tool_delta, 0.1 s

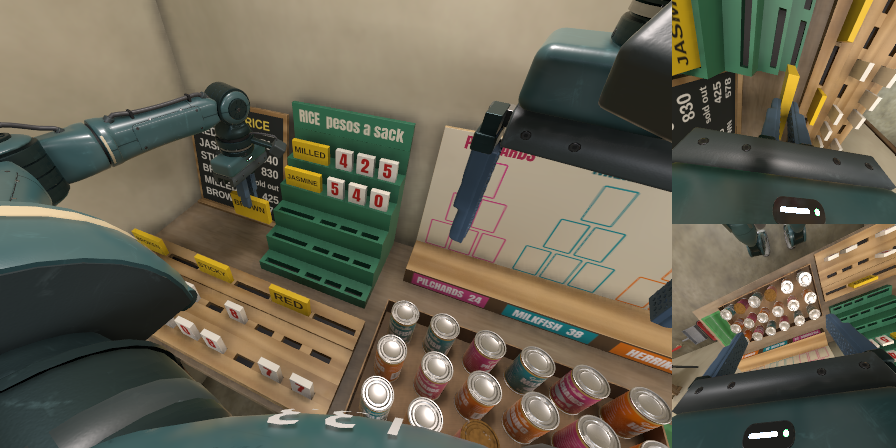R 144 153 133, 0 100 0, -83 0 56, 110. L -190 419 532, 0 100 0, -42 0 -91, 11. Base. Head 34 43. Camera 624, 0 68 73, 100 0 0

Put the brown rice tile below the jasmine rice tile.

R500500500 L545475492500500500496 B500500500 E500500
